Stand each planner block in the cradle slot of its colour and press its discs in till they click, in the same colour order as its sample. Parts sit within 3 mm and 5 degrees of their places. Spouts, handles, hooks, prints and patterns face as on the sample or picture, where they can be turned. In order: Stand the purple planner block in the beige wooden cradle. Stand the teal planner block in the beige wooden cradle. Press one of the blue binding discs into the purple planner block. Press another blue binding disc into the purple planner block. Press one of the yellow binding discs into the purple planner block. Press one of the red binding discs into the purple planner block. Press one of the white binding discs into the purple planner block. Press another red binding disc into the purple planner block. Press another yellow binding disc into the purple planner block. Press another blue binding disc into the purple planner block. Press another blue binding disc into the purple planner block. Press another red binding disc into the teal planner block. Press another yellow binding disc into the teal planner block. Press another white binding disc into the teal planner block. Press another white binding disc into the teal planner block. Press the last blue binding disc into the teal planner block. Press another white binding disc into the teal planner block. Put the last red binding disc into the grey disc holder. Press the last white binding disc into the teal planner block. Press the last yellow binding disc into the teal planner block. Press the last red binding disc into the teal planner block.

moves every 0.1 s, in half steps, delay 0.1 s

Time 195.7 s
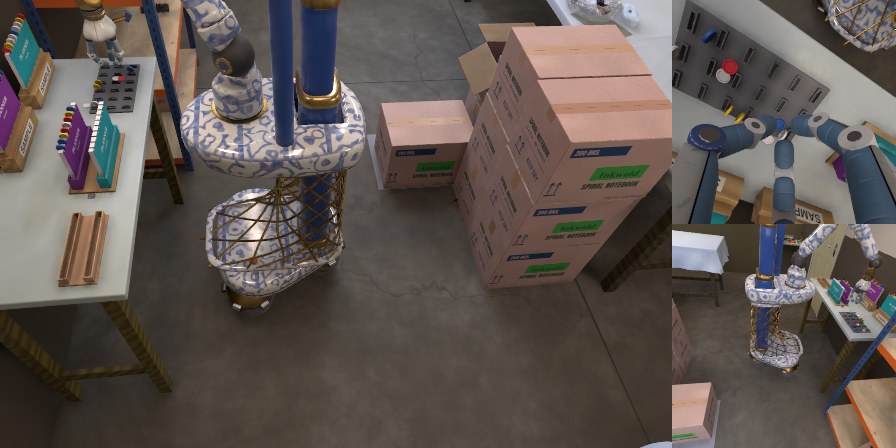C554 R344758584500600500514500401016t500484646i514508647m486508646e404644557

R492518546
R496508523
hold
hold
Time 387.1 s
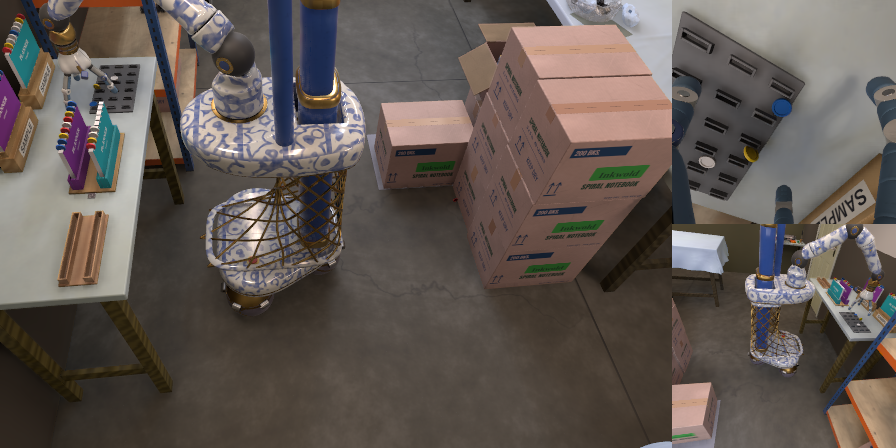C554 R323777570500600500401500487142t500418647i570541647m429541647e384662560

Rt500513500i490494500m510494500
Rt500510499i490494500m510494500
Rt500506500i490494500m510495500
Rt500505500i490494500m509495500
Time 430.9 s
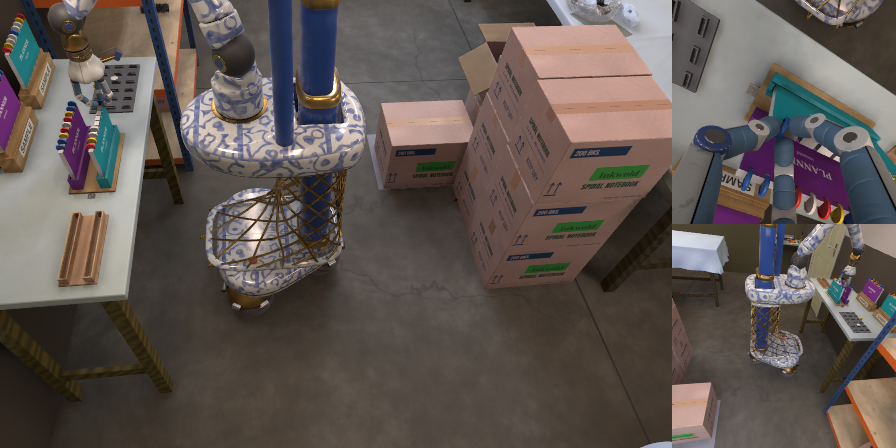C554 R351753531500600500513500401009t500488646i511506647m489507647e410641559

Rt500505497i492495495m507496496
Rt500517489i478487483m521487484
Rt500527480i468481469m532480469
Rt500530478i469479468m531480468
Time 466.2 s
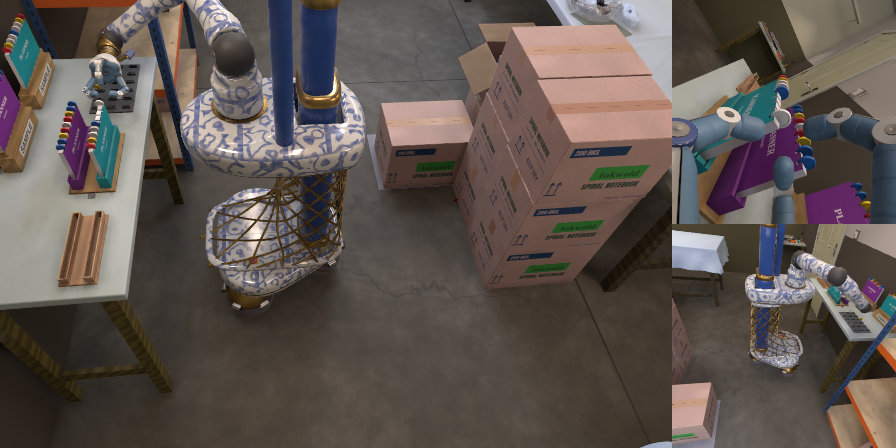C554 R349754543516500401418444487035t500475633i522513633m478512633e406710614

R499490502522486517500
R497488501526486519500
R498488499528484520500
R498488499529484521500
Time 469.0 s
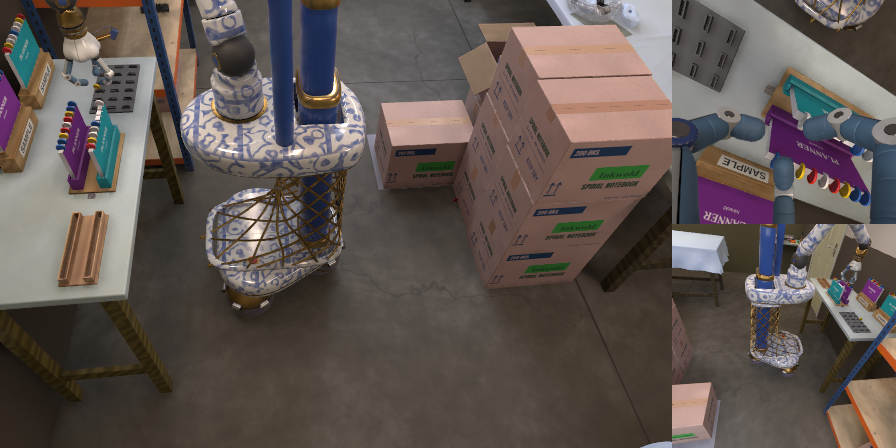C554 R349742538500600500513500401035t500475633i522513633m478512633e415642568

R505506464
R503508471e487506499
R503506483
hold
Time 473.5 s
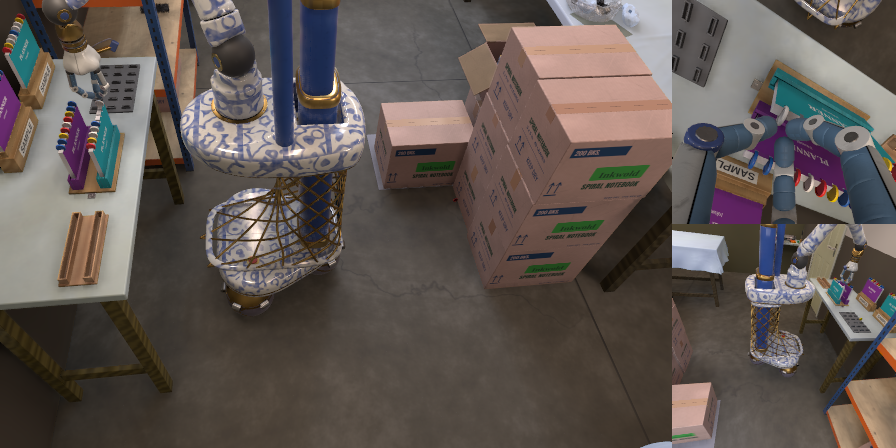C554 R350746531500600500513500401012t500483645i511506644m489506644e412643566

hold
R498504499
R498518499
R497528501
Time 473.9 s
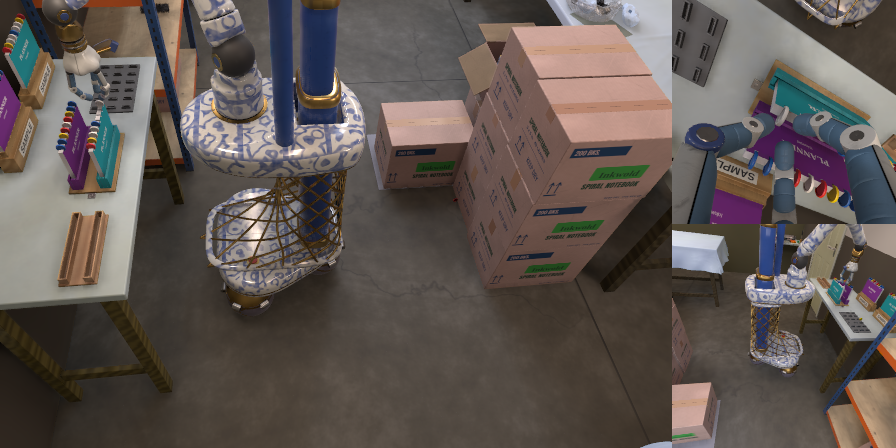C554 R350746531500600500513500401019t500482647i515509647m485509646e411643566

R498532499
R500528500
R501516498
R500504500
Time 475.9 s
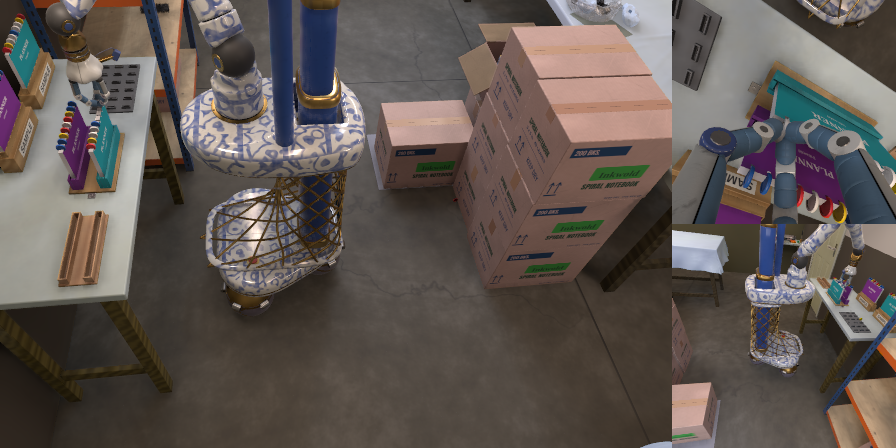C554 R350752531500600500513500401000t500491646i505505645m494505644e407645567

hold
Rt500529478m531480469
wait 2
R500492500
R500484500
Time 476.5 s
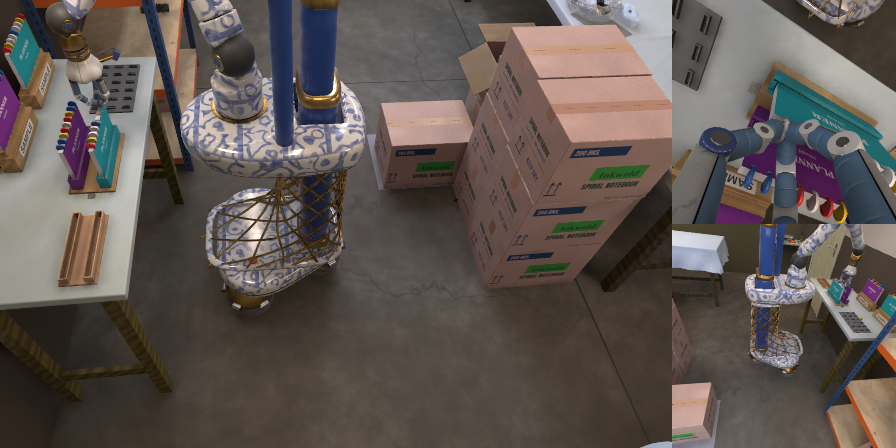C554 R350752531500600500513500401000t500492645i504505645m494505644e407645567

R500486500
hold
hold
hold
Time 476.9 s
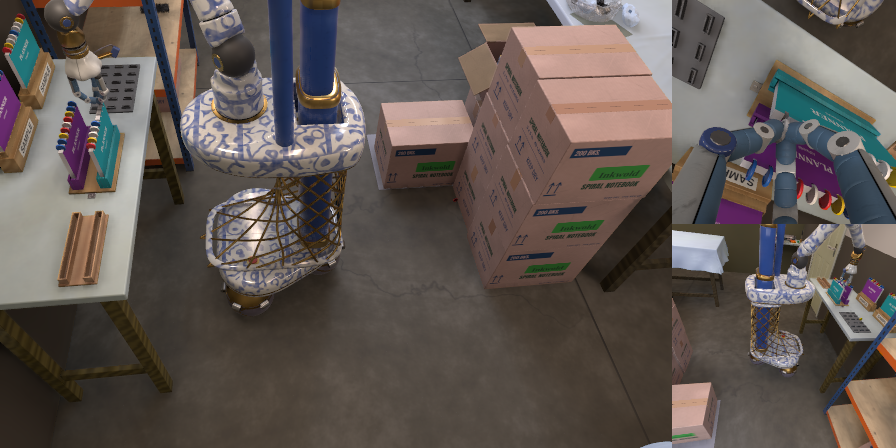C554 R350750531500600500513500401000t500492645i504505645m494505644e409644566

R502488497
R503478490
R505482471
R506492450
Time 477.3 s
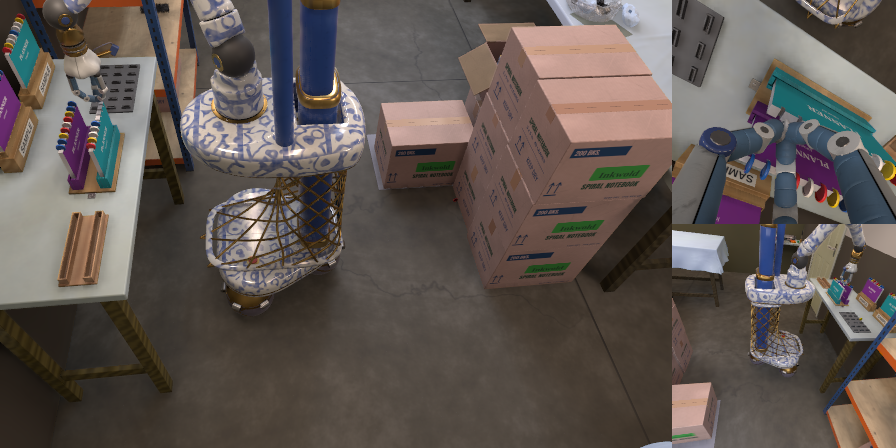C554 R350747530500600500513500401000t500492645i504505645m494505644e410644566

R509500436
R509504436
R507512456
R502518476
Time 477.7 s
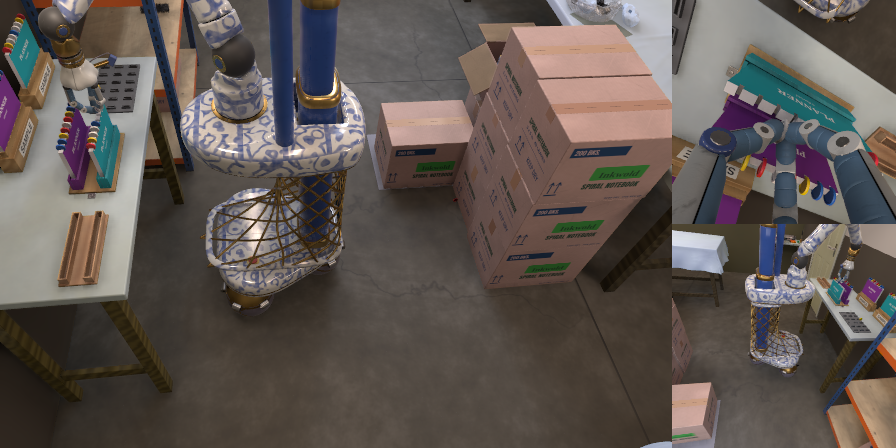C554 R352748517500600501513501401000t500492645i504505645m494505644e407643560

R502514492
hold
hold
hold
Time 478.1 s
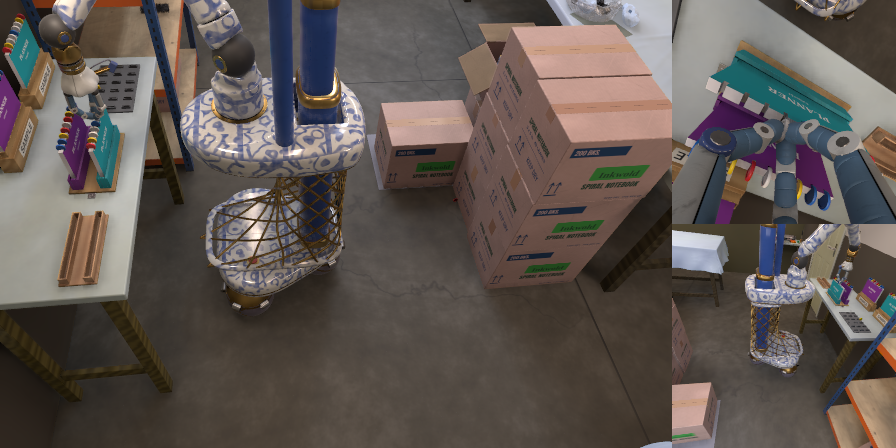C554 R352750515500600500513500401000t500492645i504505645m494505644e405644559

R502502501500496500500
R504506500500494500500
R503512499
R500518500
R500520500
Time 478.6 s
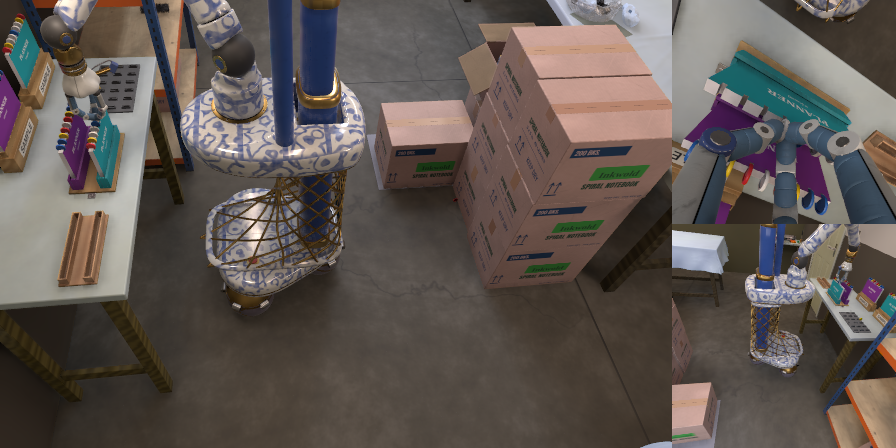C554 R353751515500600500515500401000t500492645i504505645m494505644e404645560

R500518500
R500520500
R500524500
R500524500i468478466
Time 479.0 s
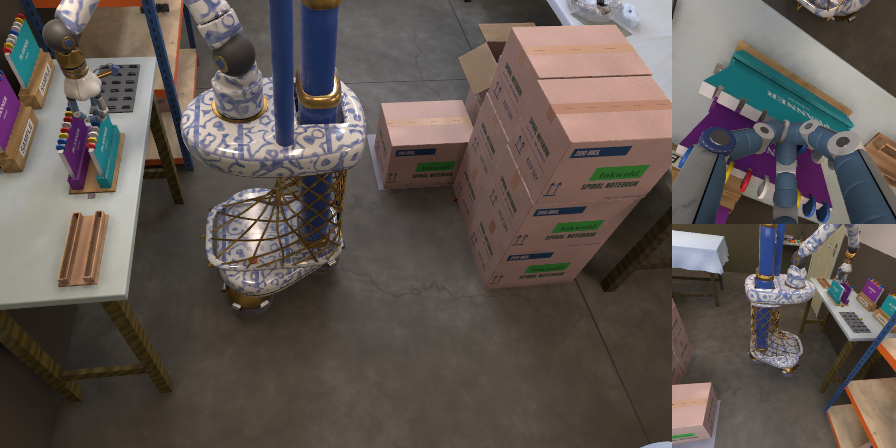C554 R353753515500600500515500401000t500492645i504506645m494506644e403645559

R500524500
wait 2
R500514500
R500506500t500522486i474482477m525484479
R500504500t500508496i490493494m510494494
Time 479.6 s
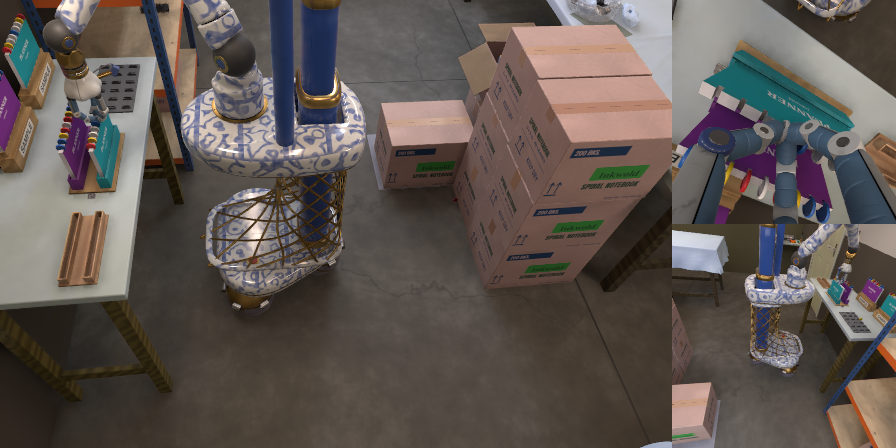C554 R353753515500600501515501401000t500492644i504506644m494506644e403645559

Rt500499500i500501500m500500501
Ri501501500m499501500
Rt500499499m499501499
Rt500498499i502501499m499501499
Rt500496500i504502500m498501500
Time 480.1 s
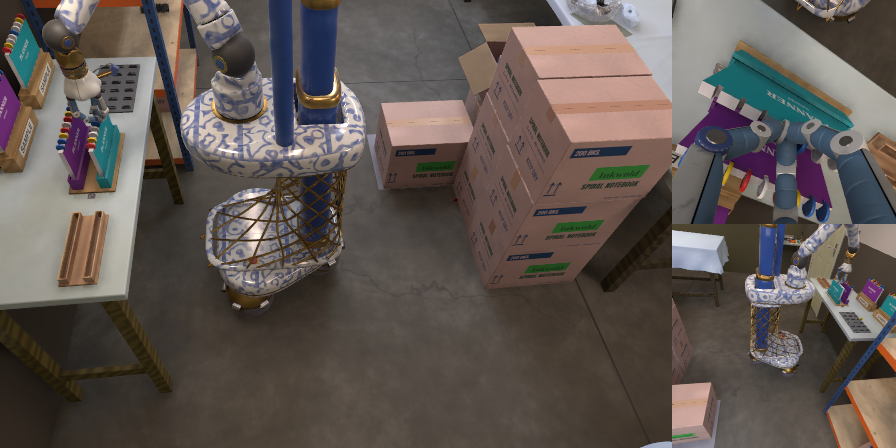C554 R353753515500600500515500401003t500490645i505507645m492507644e403645559

Rt500496500
Rt500496501i504502501
Rt500496501
R500500500i504502502
R500488500t500497502m498501501e505498507
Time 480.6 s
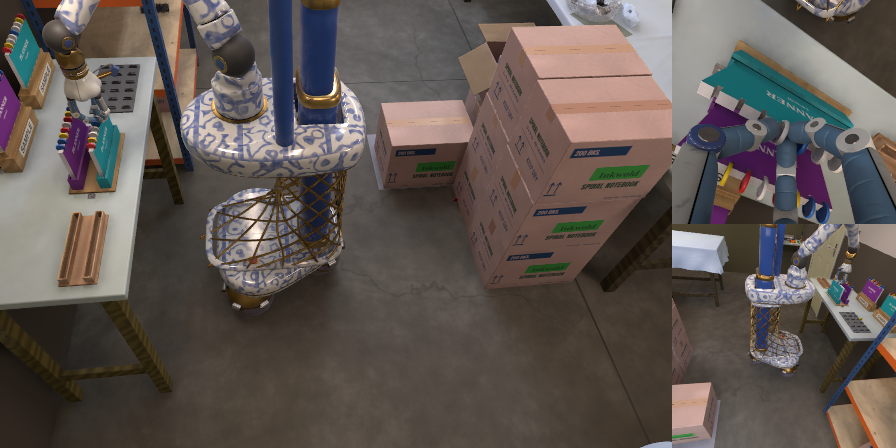C554 R353754515500600500515500401007t500487644i508508644m492507644e403645559

R499474502m497501501
R498470503500502500500t500501500i501500500
R498476503500506500500t500500501i503500500m497501501
R499486502t500499501i503500501m496501502
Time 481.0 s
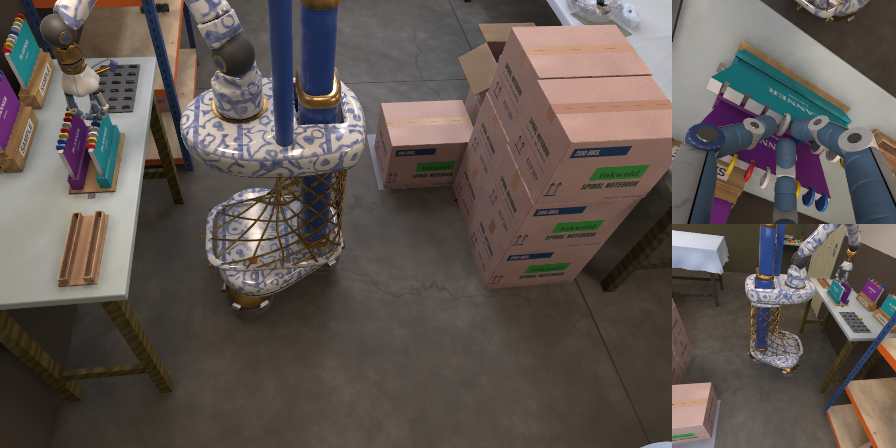C554 R352749515500600500515500401013t500484645i511510645m489508645e405644560

Rt500498501i504500501
Rm497500501
Rt500502501i499498501m501499501
Rt500504500i497497500m503497500
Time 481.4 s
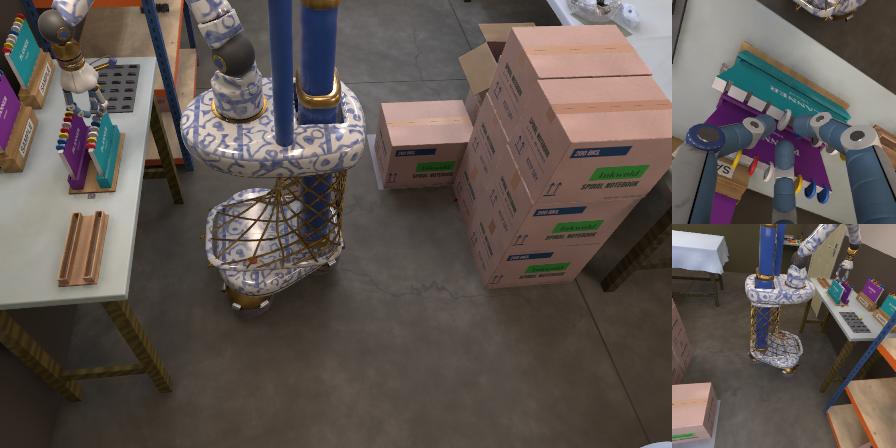C554 R352748516500600500513500401018t500483646i515509646m486509646e406644560

Rt500505500i496497500m504497500
Rt500505500i495497500m505497500
Rt500505500m504498500
Rt500505500i496497500m505498500
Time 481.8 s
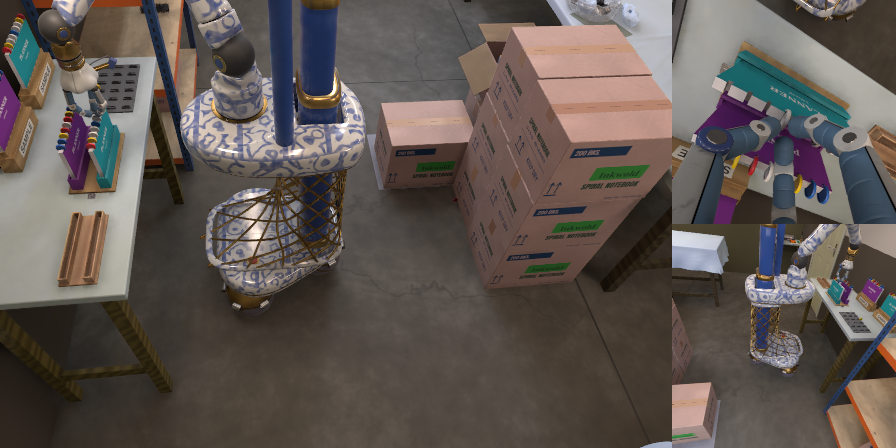C554 R352748516500600500513500401007t500489647i510506647m490506647e406644560

Rt500505500i495497500m505497500
Rt500505500i495497500m505497500
Rt500503498i495497497m505497497
R500506500t500505497i494496496m507496496
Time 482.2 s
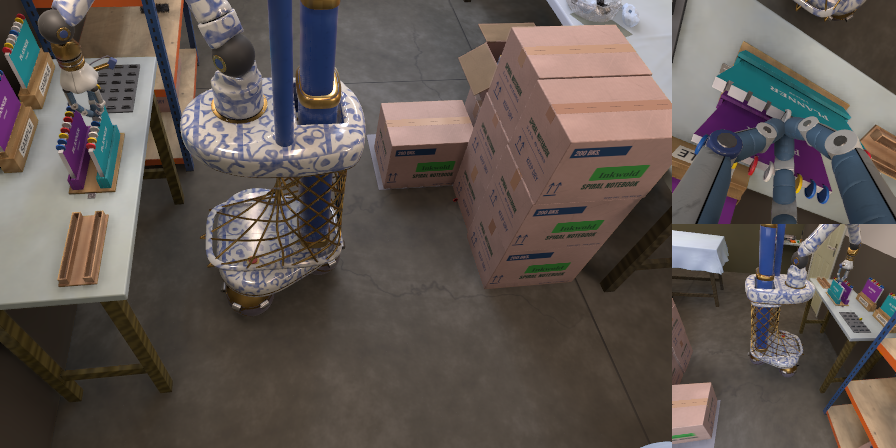C554 R352748516500600500513500401000t500493648i507504648m493504648e406644560

R500512500t500506497i493496496
R499512502t500506498
R500510500m506496497
R502512501
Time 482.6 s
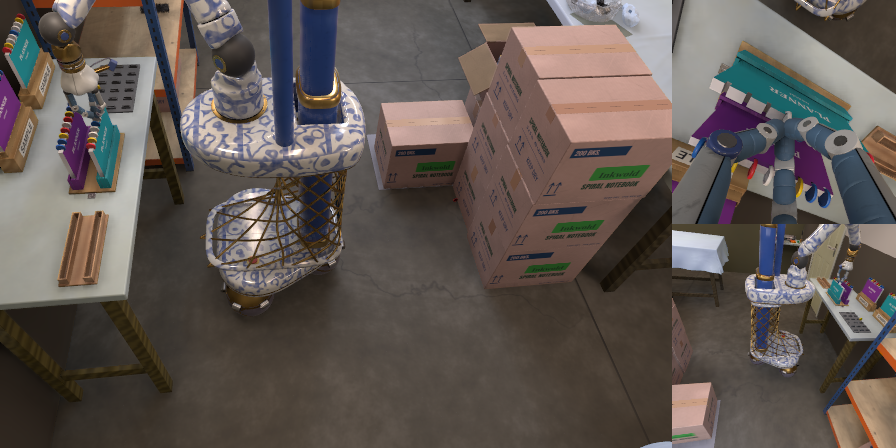C554 R352749516500600500513500401000t500493647i507504647m494504647e405644560

R502518501
R501522503
R501526503t500505497m505498498
R500524504t500507496i490495495m509495495
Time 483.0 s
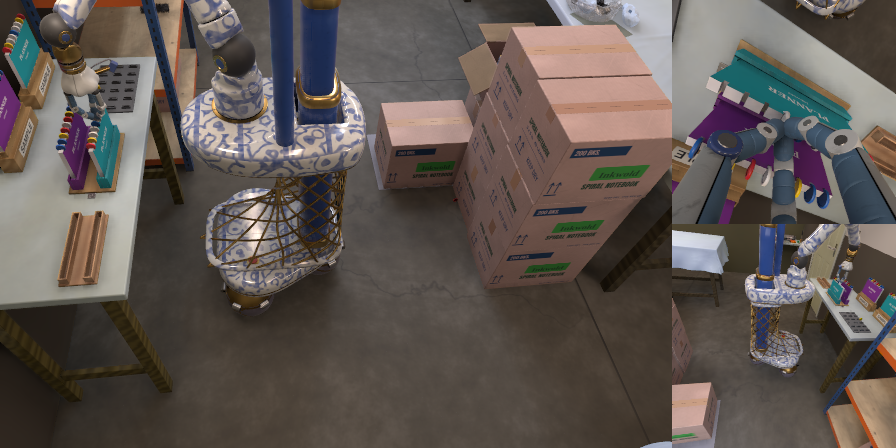C554 R352750515500600500513500401000t500493647i508504647m493503647e405644560

R501522505t500507497m509495496
hold
Rm509494496
hold
R502524504
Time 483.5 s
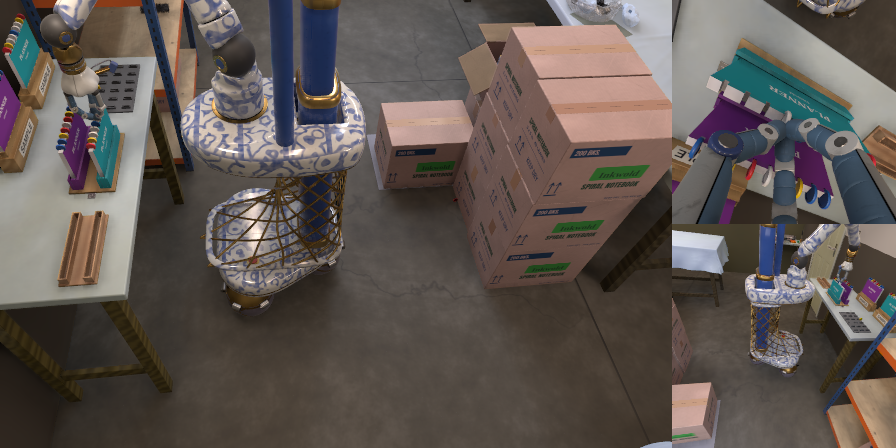C554 R352750515499600500513500401000t500495647i506505647m493505646e405644560

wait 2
R502512504t500504497i493494495m508495496
R502502504t500498499i499498497m501499498
R502498504t500490500i507502499m494503500
R502494504t500488501i509503500m491504500
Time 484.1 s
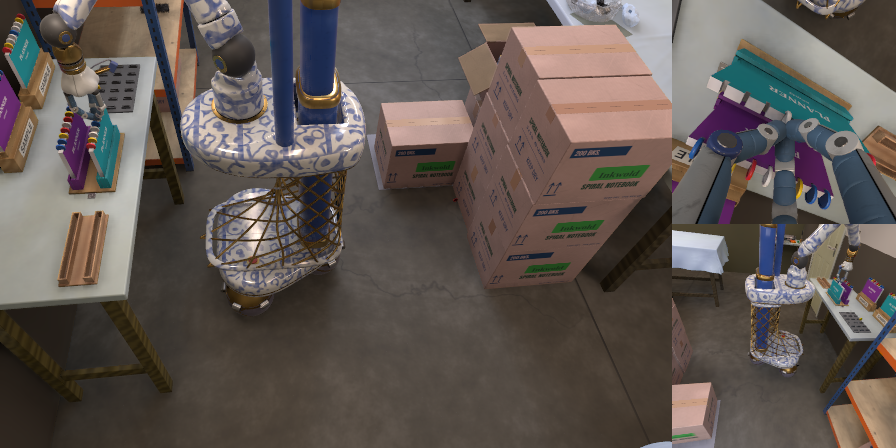C554 R352750515500600500513500401000t500494646i506506647m493505646e405644560

R501478503t500489501i510503500
R501462503t500495500i506502500
R507450511500506500500i502501500
R517446523500514500500
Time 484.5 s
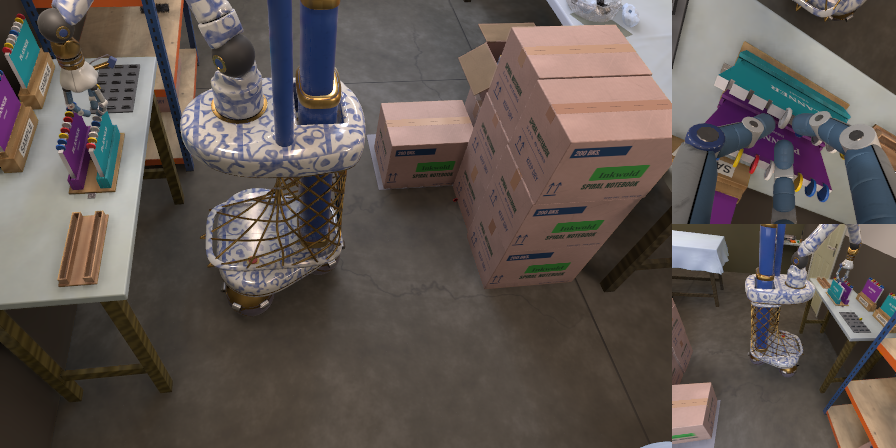C554 R352746516500600500513500401019t500482647i516509646m485508646e408643560

R528456539500526500500
R537474551500534500500e570470487
R541482558501538498500
R541484561499538497500
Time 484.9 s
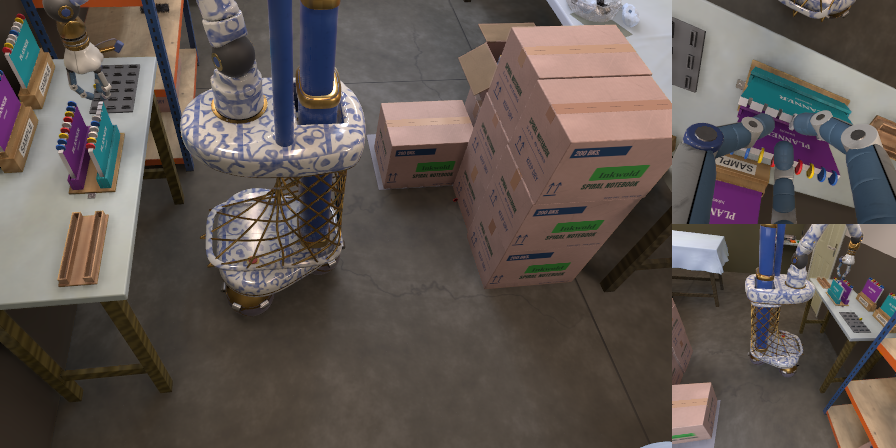C554 R357737523499600500496500400020t500482646i516509647m485509646e421636557

R541484558500538500500
R538486554500536500500
R532490541501528498500
R521494528499518497500e521502415
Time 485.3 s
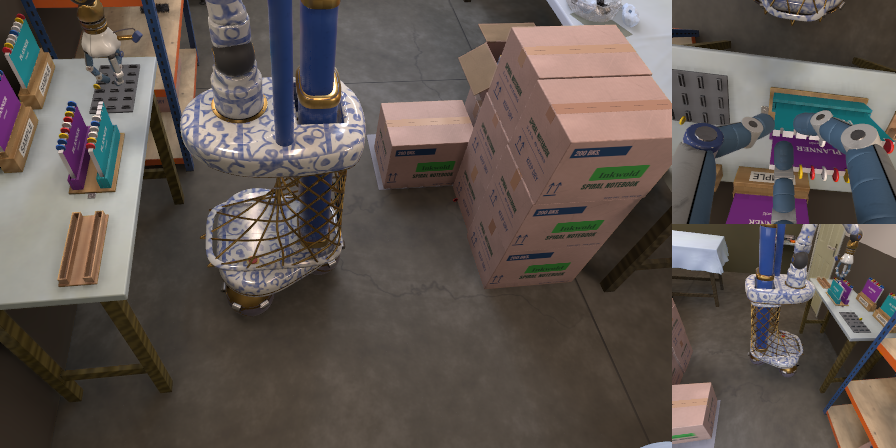C554 R366734535499600500469500405020t500482646i516509647m485509646e436631543

R510496515
hold
hold
hold
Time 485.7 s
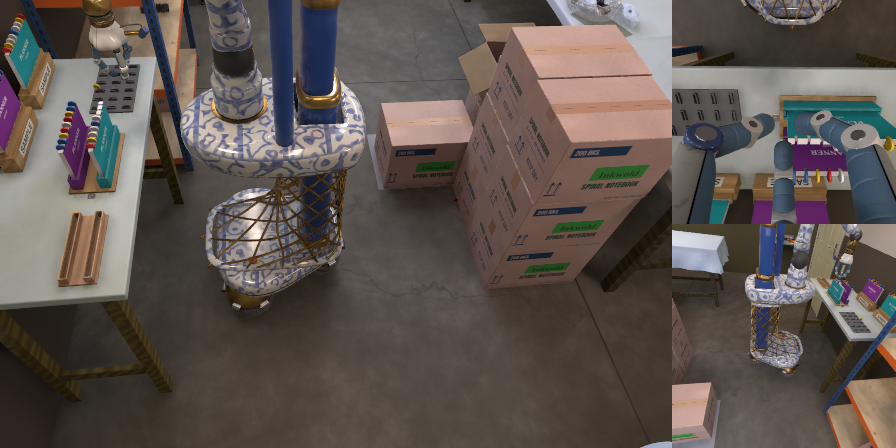C554 R368733539500600500462500408020t500482646i516509647m485509646e439631531

hold
hold
B498500500
B491500500
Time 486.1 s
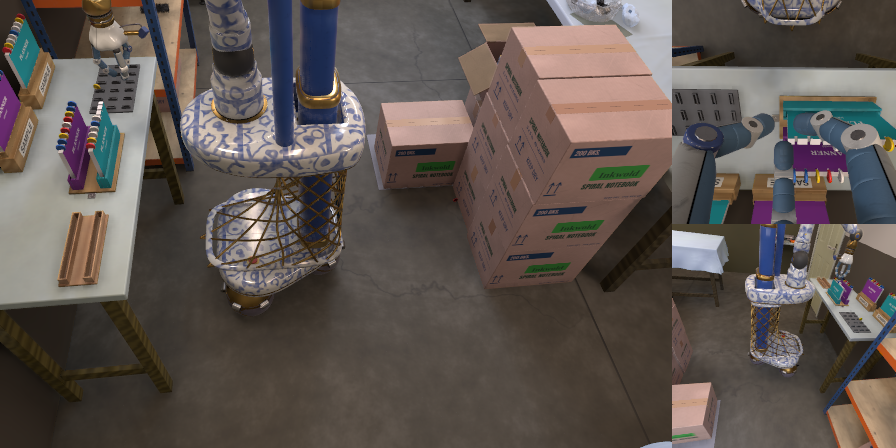C554 R368733539500600500462500407020t500482646i516509647m485509646e439631532

B481500500
B469500500
B459500500
B451500500
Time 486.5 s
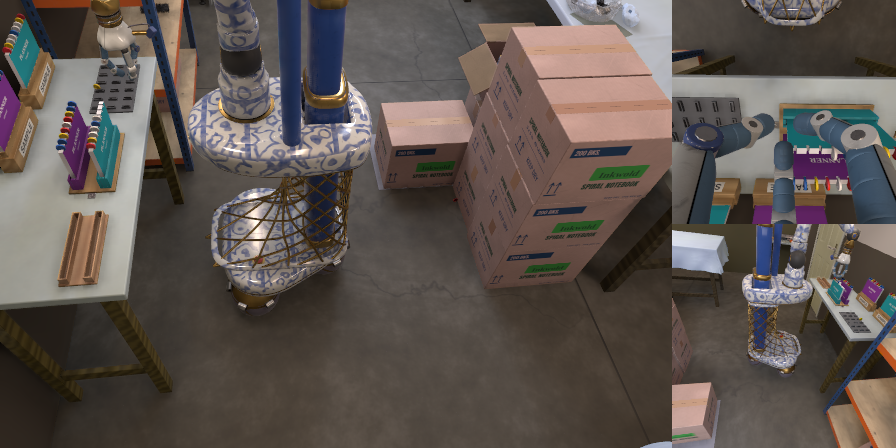C554 R375733540501600500462500407020t500482646i516509647m485509646e446631533

B443500500
B437500500
B433500499
B430500499
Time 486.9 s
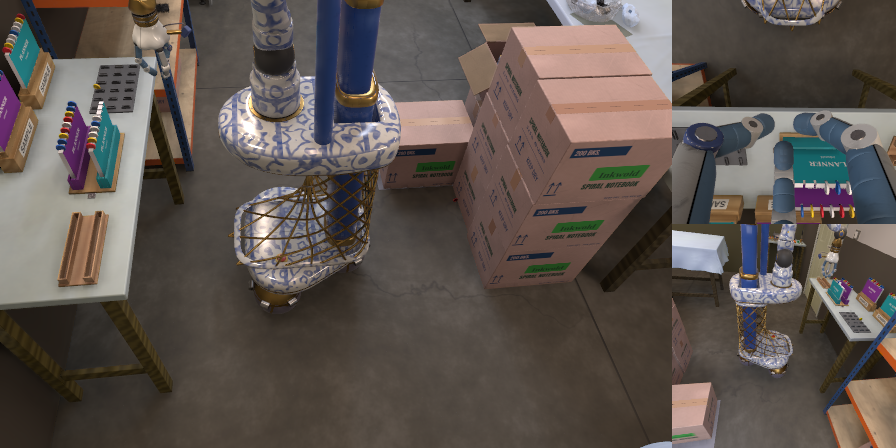C554 R398733543501600500462500407020t500482646i516509647m485509646e469631536

B429500500
B431500500
B434500500
R498500499500502500500 B439500499
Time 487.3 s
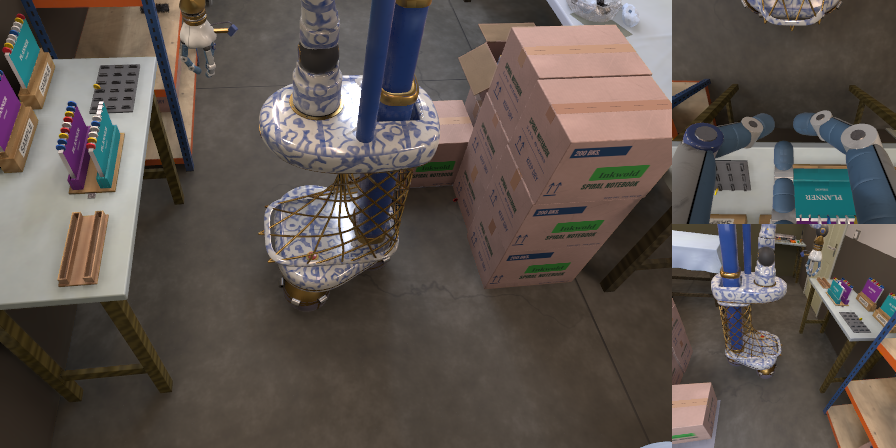C554 R427733547500600500462500407020t500482646i516509647m485509646e498631539

B446500500
B453500500
B462500500
B472500500
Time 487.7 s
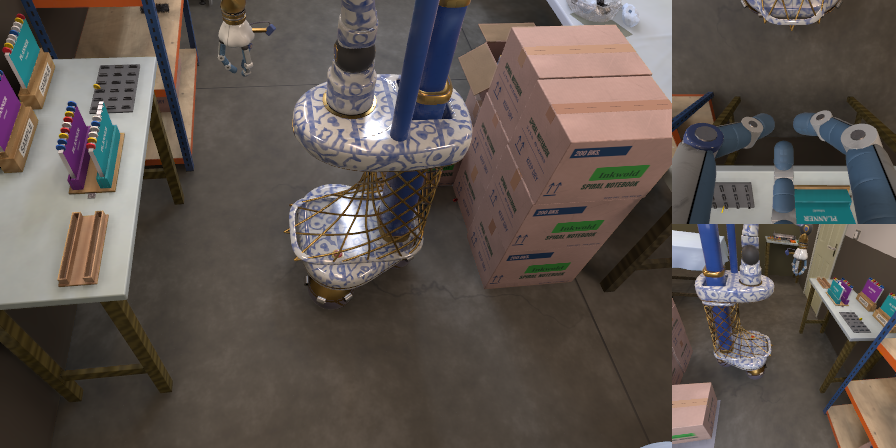C554 R450733550500600500461500408020t500482646i516509647m485509646e521631541

B483500500
hold
hold
hold
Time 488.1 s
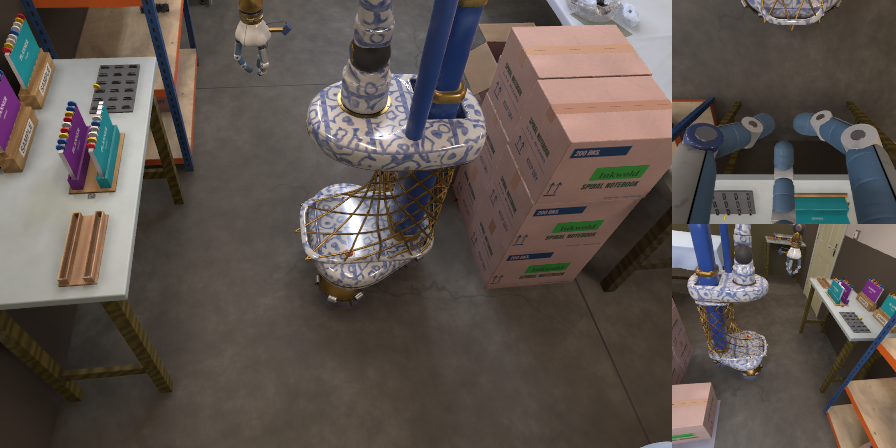C554 R459733551500600500461500408020t500482646i516509647m485509646e529631542

hold
hold
hold
hold
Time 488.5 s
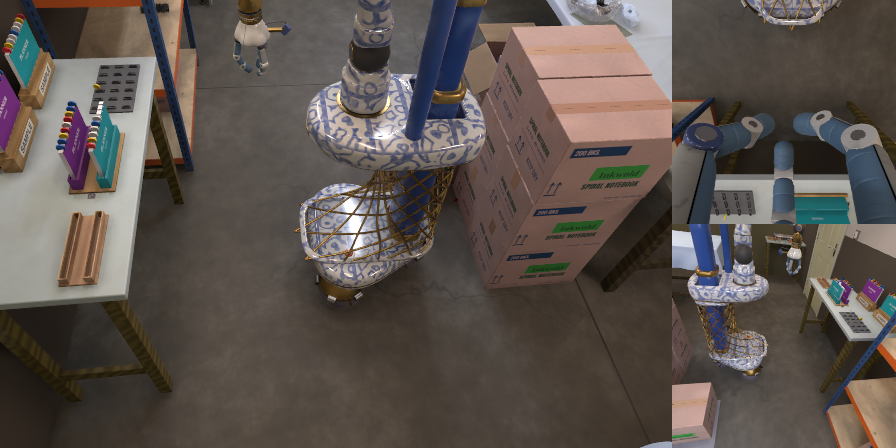C554 R458733551500600500461500408020t500482646i516509647m485509646e529631542

Rt500495502i504503502m495503502
Rt500477507i519511506m480512506
Rt500459506i539523505m461523505
Rt500448499i547527498m453527498
Rt500459494i538522494m463522494
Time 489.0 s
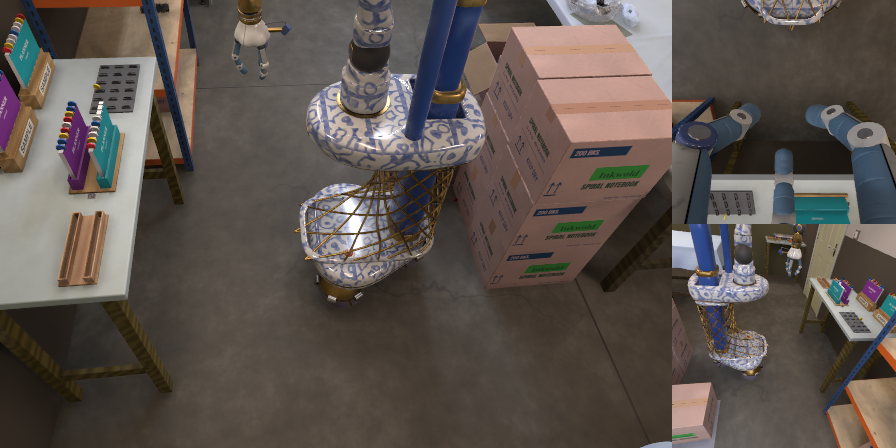C554 R458733551500600500461500408062t500460653i533519653m466519652e529631542

Rt500476494
hold
hold
hold
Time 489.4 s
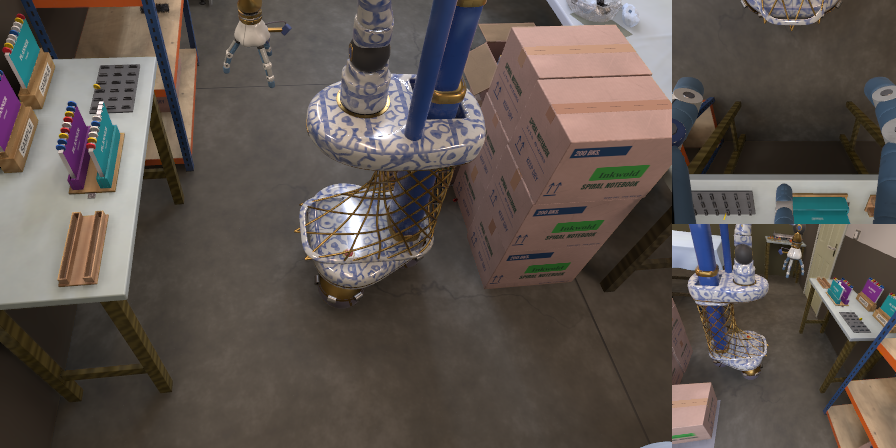C554 R458733551500600500461500408142t500419647i570540647m431541647e529631542

Rm499500500
R500500500500510500500
R500500500500526500500
R500500500500548500500
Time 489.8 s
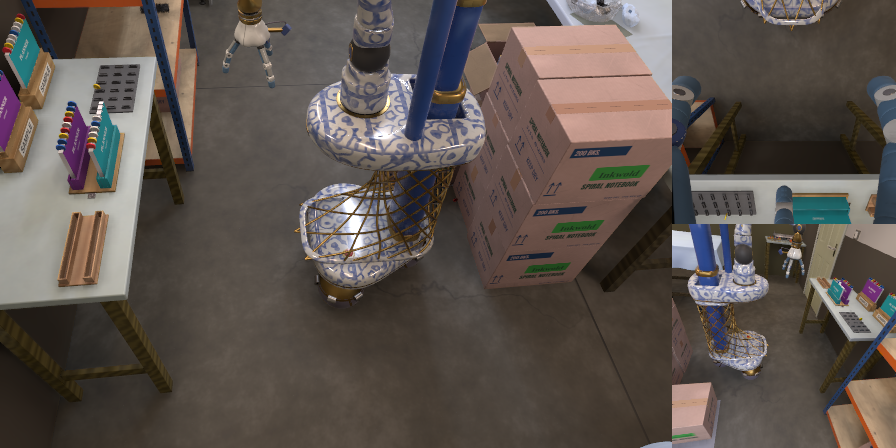C554 R458733551500600500459500409142t500418647i571541647m429541647e529631542

R500500500500570500500e499506462
R500498500502582501500
R500500500502586501500
R500500500500588500500e490514437
